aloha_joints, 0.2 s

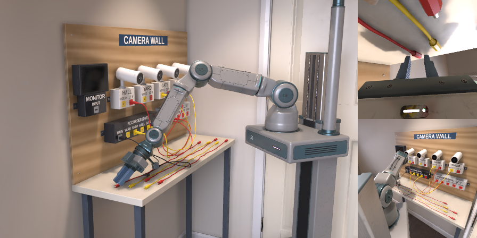R joints 22 72 31 80 10 -11 -48, 807 19 23, 72 20 -67, -27 96 0, 29. Torso joints 539. Base. Camera 1076 1418 542, -34 -92 -19, -94 35 0
[0.380, 1.252, 0.539, 1.396, 0.168, -0.186, -0.844, 0.26, 0.539, 0.000, 0.000, 0.000]

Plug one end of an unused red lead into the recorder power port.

[0.381, 1.266, 0.542, 1.389, 0.160, -0.193, -0.845, 0.26, 0.539, 0.000, 0.000, 0.000]
